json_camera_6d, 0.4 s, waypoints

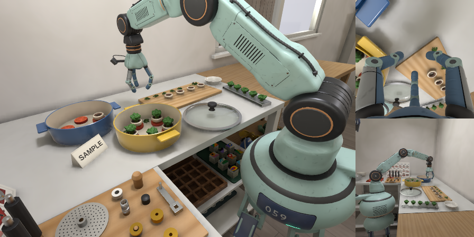R -171 -143 856, 3 83 55, 49 -49 72, 55, tips 0 -35 147, 31 18 147, -31 17 147. Base. Camera 395, -4 -87 -48
{"arm": {"position": [-0.171, -0.143, 0.856], "rotation": [-0.869, -0.253, 0.425, 0.494, -0.491, 0.717], "gripper": 0.055, "thumb": [0.000, -0.035, 0.147], "index": [0.031, 0.018, 0.147], "middle": [-0.031, 0.017, 0.147]}, "base": [0.000, 0.000, 0.000]}

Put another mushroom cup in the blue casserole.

{"arm": {"position": [-0.058, -0.163, 0.931], "rotation": [-0.937, -0.135, 0.321, 0.346, -0.476, 0.809], "gripper": 0.054, "thumb": [0.000, -0.035, 0.147], "index": [0.031, 0.018, 0.147], "middle": [-0.030, 0.017, 0.147]}, "base": [0.000, 0.000, 0.000]}
